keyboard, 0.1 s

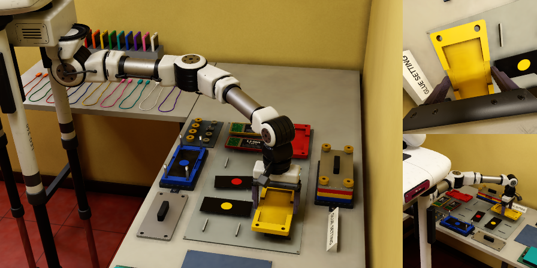R 159 880 1108, 1 100 0, -96 1 27, 92. Base. Camera 929, -2 51 86, 100 4 0

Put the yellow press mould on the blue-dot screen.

> a15 r4 w17 x10
